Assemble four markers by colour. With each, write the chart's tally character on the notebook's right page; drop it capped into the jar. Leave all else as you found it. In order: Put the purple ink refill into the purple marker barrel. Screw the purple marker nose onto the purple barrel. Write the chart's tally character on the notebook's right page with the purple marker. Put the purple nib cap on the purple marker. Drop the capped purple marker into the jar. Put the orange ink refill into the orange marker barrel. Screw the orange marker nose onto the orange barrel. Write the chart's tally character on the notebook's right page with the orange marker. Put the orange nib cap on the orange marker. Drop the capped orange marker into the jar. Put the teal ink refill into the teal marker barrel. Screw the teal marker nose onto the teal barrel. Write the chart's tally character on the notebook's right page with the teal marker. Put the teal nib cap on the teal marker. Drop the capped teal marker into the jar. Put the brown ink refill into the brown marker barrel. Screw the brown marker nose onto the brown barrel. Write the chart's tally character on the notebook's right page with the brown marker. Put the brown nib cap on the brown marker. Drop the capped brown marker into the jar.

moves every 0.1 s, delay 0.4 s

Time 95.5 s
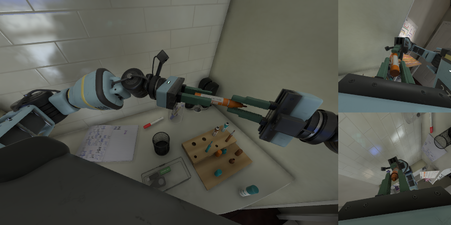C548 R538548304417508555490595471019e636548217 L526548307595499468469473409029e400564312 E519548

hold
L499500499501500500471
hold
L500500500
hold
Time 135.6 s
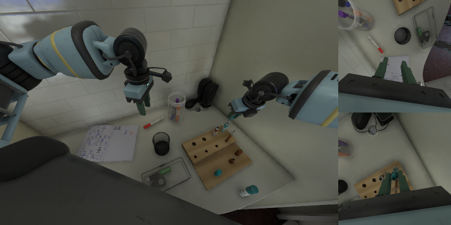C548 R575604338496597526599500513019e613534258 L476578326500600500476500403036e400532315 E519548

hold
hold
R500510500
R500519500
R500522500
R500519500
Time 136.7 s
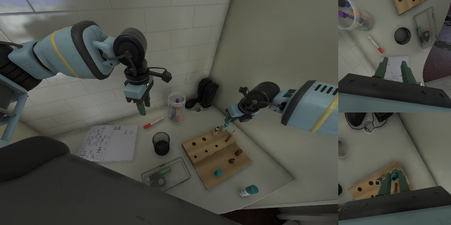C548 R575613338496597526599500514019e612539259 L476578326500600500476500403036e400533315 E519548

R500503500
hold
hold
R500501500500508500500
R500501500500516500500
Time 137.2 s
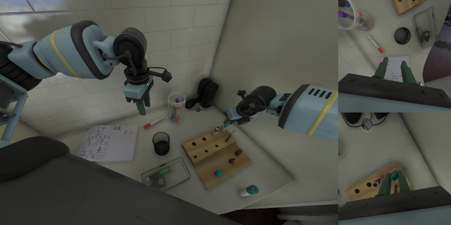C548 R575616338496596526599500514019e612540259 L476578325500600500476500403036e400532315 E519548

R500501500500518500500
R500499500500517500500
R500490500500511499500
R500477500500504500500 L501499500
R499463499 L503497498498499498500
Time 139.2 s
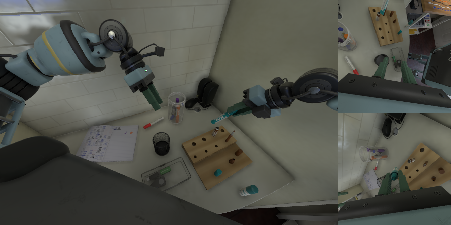C548 R559580325452579539579558481019e628536238 L492566319552578466492464407036e393541312 E519548

R486480486503502518500 L513487495489493486500
R486480486503503518500 L513487496489493486500
R486479487504503518500 L513487497488493487500
R486478487504503518500 L513486497488494487500
R486479486503502519500 L513487497488494487500
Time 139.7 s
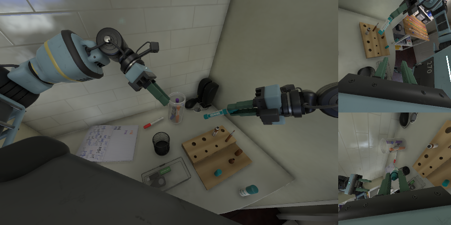C548 R552570318433559545557580482019e632540230 L498559317571557459493447415036e390546310 E519548

R487479486503502519500 L513488496488493487500
R488479486503503518500 L513491496488493486500
R488479486503503517500 L513493497489493487500
R490483489503502514500 L511495497491494489500
R493488492503501510500 L508497498493496492500
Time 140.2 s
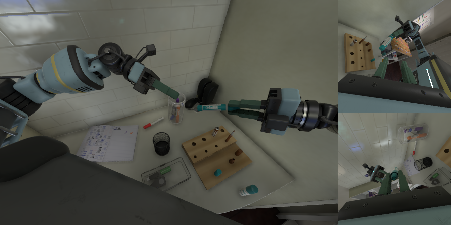C548 R544559311420530552526595485019e635546221 L506552315587528459487433427036e388553308 E519548

R496494496501500506500 L505499499
R498498499500500502500 L502500500
hold
hold
R500500500
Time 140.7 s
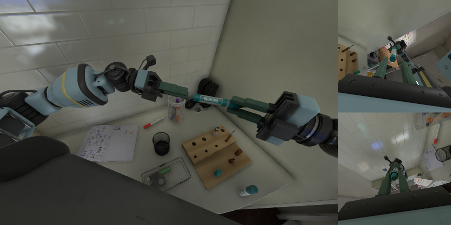C548 R538549304417504556498599490019e635554216 L512549313594501467480424439036e388562307 E519548

hold
hold
L508499495500499499500e503495504
L517499491500498499500e508491508
L522500490500498500500e511491510
L522500492e514490511
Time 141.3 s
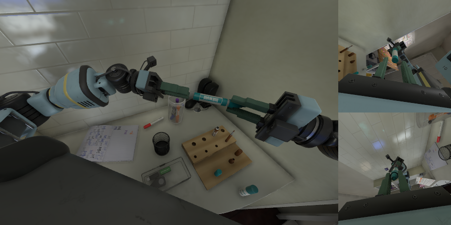C548 R538549304417503556496599490019e635554216 L512549313594501467479423439036e389562307 E519548

L519501494e513491510
R500500500 L515500496e512491509
L509500497e507494505
L504500499e503498502
Le500500500
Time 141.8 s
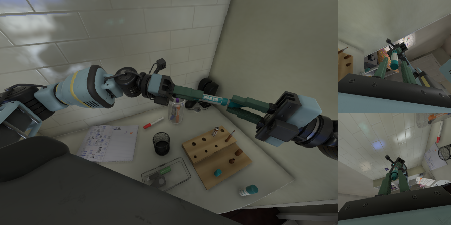C548 R538549304417503556496599490019e635554216 L522548309595500469480423439036e394558311 E519548

L500501500
hold
L500500500500500500464
L500500500
hold
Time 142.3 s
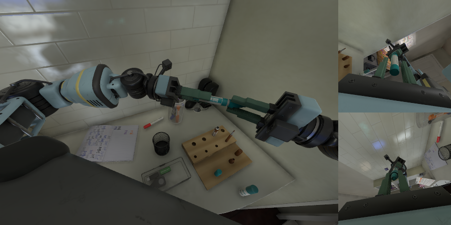C548 R538549304417503556496599490019e635554216 L525548308595500469480423439036e397556313 E519548

hold
R500500500499500501500 L500500500503500499500
R500500500493500503500 L500500500522500493500
R500500500485500505500 L500500500542500486500
R500500500482500506500 L500500500551500483500
R500500500481500506500 L500500500552500483500
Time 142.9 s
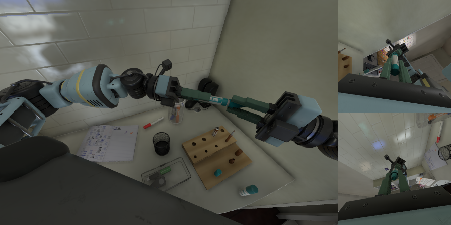C548 R538549304417503556496599490019e635554216 L525549308595500469480423439019e397556313 E519548

R500500500481500506500e501480502 L501500500552500483500
R500500500482500506500 L501500500552499483500
R500500500482500506500 L500500500552499483500
R500500500482500506500 L500500501552500483500
R500500500482500506500 L501500501552500482500
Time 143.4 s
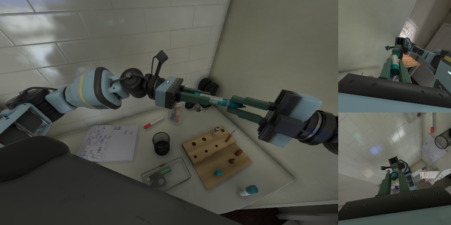C548 R538549304417510554486591462019e636545217 L525548308595500469469499405019e399565312 E519548

R500500500481500506500 L501500501552499482500
R500500500481500506500 L500500500552499482500
R500500500482500506500 L500500500552499482500
R500500500482500506500 L500500501552499482500
R500500500482501506500 L500499501552500483500
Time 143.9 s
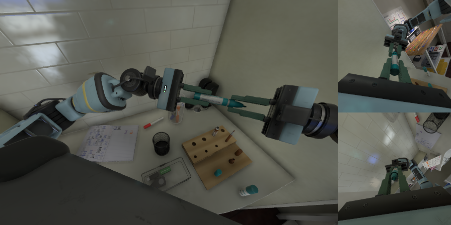C548 R538549304415517550477574436019e635541218 L525548308595500468481580444019e402574310 E519548

R500500500482501506500e498491504 L500500501552500483500
R501500500482500506500 L501500500552499482500
R501500500481500506500 L501500500552499481500
R500500500481501506500 L500499500552500482500
R500500500482501506500 L500499500552500483500
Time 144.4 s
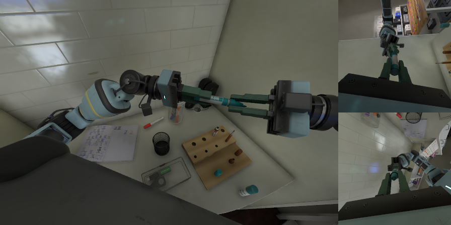C548 R538548304413523543470544415019e635537221 L525549308595501468512592538019e407583307 E519548

R500500500482500506500 L500499500552500482500
R501501500482500506500e497493505 L500500500552500482500
R501501501482501506500 L500500500552500482500
R500500500482501506500 L500499500552500482500
R501500500481500506500 L500500500552500482500
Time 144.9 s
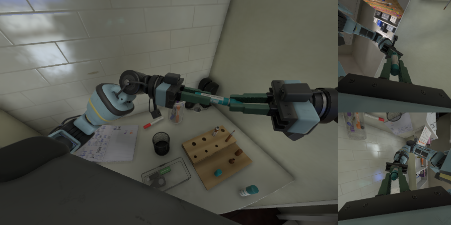C548 R538548304409526533467505406019e633533224 L526548307595501469531502595019e414592304 E519548

R501500501482500506500 L500499500552500482500
R500500501482501506500 L500499500553500483500
R500500500482501506500 L500500499552500483500
R501500500483500505500 L500500499548501484510
R501500501489500503500 L500500500531501490500
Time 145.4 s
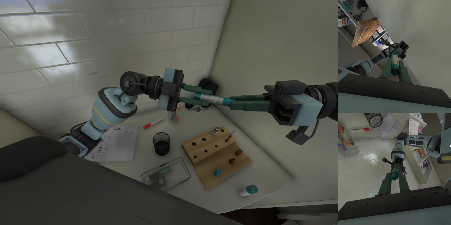C548 R538549304406525525469471410019e632532226 L526549308595500470519421558019e418597301 E519548

L500500500511500496500
hold
R499500499
hold
hold
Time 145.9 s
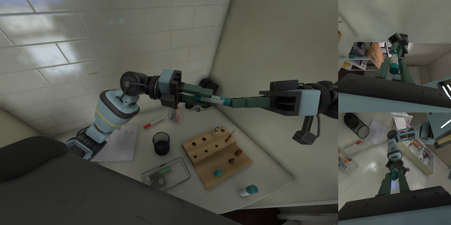C548 R538549304404522518473442423019e631532229 L526549308595500469492403476029e422600299 E519548

hold
R500500500508500498500 L500500500478500507500
R500500500516500495500 L500500500456500515500
R500500500518500494500 L500500500449500517500
R500500500518500494500e502499495 L500499500448500517500
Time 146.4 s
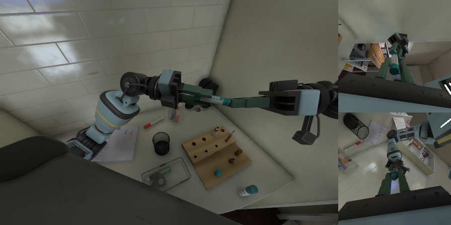C548 R538549304404522518473443423019e631532229 L526549308595499469492403476029e422601299 E519548

R500500500518500494500 L500500500447501517500
R500500500519500494500 L500500500447500517500
R500500500519500494500 L500500500448500517500
R500500500518500494500 L499500500448500517500
R500500500518500494500 L499500500447500517500
